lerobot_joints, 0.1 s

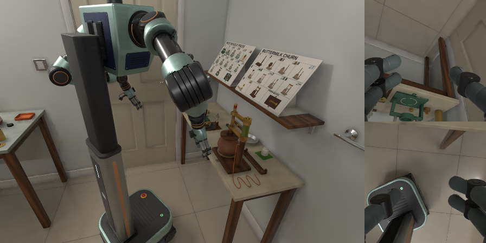R joints -58 60 129 18 -54 158, 213 -378 213, 22 -6 -97, -36 -93 -2, 53, tips 0 -36 145, 12 34 146, -12 34 146. L joints -51 10 136 6 -63 -87, 240 248 230, 37 -4 -93, 9 100 -1, 54, tips 0 36 146, 12 -35 146, -12 -35 147. Torso joints 938. Base. Camera -365 -810 758, 62 62 -48, 71 -70 3
{"right_j1.pos": -58.2, "right_j2.pos": 60.2, "right_j3.pos": 129.4, "right_j4.pos": 18.5, "right_j5.pos": -53.9, "right_j6.pos": 157.5, "right_grip.pos": 42, "right_thumb_x.pos": 0.0, "right_thumb_y.pos": -35.7, "right_thumb_z.pos": 145.2, "right_index_x.pos": 11.5, "right_index_y.pos": 34.3, "right_index_z.pos": 146.2, "right_middle_x.pos": -11.5, "right_middle_y.pos": 34.3, "right_middle_z.pos": 146.2, "left_j1.pos": -50.7, "left_j2.pos": 10.3, "left_j3.pos": 136.0, "left_j4.pos": 5.9, "left_j5.pos": -63.0, "left_j6.pos": -87.4, "left_grip.pos": 43, "left_thumb_x.pos": 0.0, "left_thumb_y.pos": 36.1, "left_thumb_z.pos": 145.7, "left_index_x.pos": 11.5, "left_index_y.pos": -34.8, "left_index_z.pos": 146.3, "left_middle_x.pos": -11.5, "left_middle_y.pos": -35.3, "left_middle_z.pos": 146.9, "t1.pos": 938.3, "forward.pos": 0.0, "left.pos": 0.0, "turn_left.pos": 0.0}

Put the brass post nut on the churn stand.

{"right_j1.pos": -56.9, "right_j2.pos": 58.7, "right_j3.pos": 129.3, "right_j4.pos": 19.3, "right_j5.pos": -55.2, "right_j6.pos": 155.5, "right_grip.pos": 43, "right_thumb_x.pos": 0.0, "right_thumb_y.pos": -35.9, "right_thumb_z.pos": 145.2, "right_index_x.pos": 11.5, "right_index_y.pos": 34.5, "right_index_z.pos": 146.2, "right_middle_x.pos": -11.5, "right_middle_y.pos": 34.5, "right_middle_z.pos": 146.1, "left_j1.pos": -49.8, "left_j2.pos": 11.0, "left_j3.pos": 135.5, "left_j4.pos": 6.5, "left_j5.pos": -63.5, "left_j6.pos": -86.9, "left_grip.pos": 43, "left_thumb_x.pos": 0.0, "left_thumb_y.pos": 36.0, "left_thumb_z.pos": 145.8, "left_index_x.pos": 11.5, "left_index_y.pos": -35.1, "left_index_z.pos": 146.3, "left_middle_x.pos": -11.5, "left_middle_y.pos": -35.2, "left_middle_z.pos": 147.0, "t1.pos": 938.3, "forward.pos": 13.1, "left.pos": 6.2, "turn_left.pos": 1.7}
